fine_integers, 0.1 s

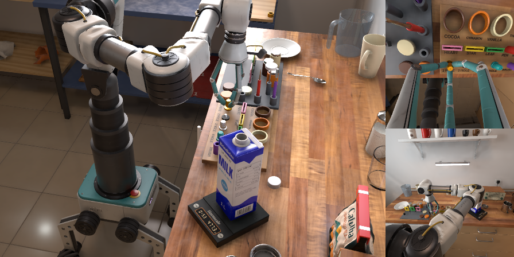R 457 -103 951, -2 -10 -99, -44 -89 10, 12, tips 0 -12 199, 11 7 199, -11 7 199. Base. Camera 582 -1231 1770, -16 76 -63, 98 21 0
45663,-10318,95142,29544,-6941,61,1234,0,-1167,19904,1096,678,19911,-1117,693,19938,0,0,0

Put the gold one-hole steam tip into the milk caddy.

45650,-10341,94332,29550,-6930,78,53,0,-85,19524,-400,-123,19311,368,-228,19259,1,-2,1
